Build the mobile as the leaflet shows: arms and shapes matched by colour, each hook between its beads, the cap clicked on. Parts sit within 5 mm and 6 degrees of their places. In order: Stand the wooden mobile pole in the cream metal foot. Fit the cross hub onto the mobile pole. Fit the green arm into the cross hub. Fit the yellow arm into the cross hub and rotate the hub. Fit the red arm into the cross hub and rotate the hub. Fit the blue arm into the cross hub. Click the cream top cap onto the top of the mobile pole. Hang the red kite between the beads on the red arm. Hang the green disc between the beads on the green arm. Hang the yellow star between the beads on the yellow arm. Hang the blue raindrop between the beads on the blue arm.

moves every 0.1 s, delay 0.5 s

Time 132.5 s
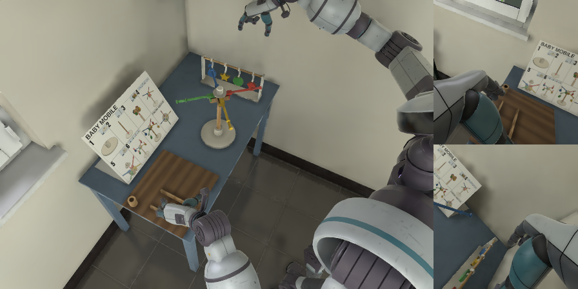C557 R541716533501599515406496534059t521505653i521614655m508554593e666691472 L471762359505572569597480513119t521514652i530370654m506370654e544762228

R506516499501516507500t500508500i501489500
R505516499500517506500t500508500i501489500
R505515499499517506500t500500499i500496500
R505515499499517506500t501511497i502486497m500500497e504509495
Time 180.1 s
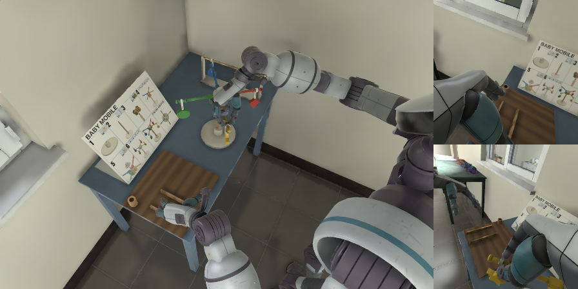C557 R511744432508594467403500475003t522542653i524577654m509554591e640728456 L471762359505572569597481513119t521514652i530370654m506370654e544762228

Rt500501500i500499500m500500499
Rt500499500i500500499m500500501
hold
Rt500498500i500501500
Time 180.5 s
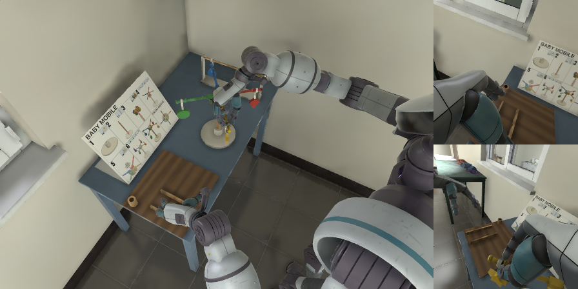C557 R511744432508594467403500475002t522543653i524576654m509554586e640728456 L471762359505572569597481513119t521514652i530370654m506370654e544762228

Ri500502500
Rt500498500i500502500
Rt500496500i500504500
Rt500497500
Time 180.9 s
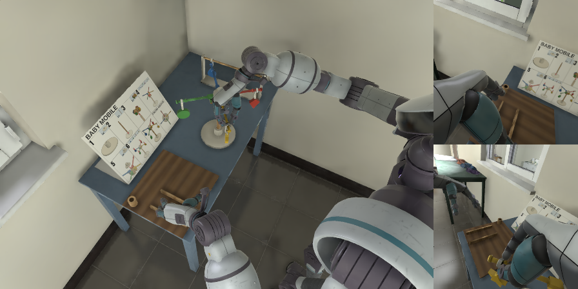C557 R511744432508594467403500475002t522542653i524576654m509554586e640728456 L471762359505572569597481513119t521514652i530370654m506370654e544762228

Rt500495501i499503501m500500503
hold
Ri499501501
Rt500498500i500501500m499500503
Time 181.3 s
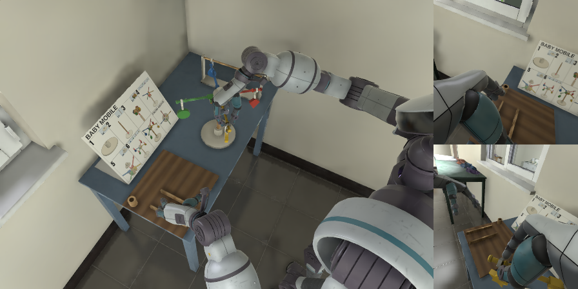C557 R511744432508594467403500475006t522540653i524578654m509554587e640728456 L471762359505572569597481513119t521514652i530370654m506370654e544762228

hold
Rm500500503
hold
hold
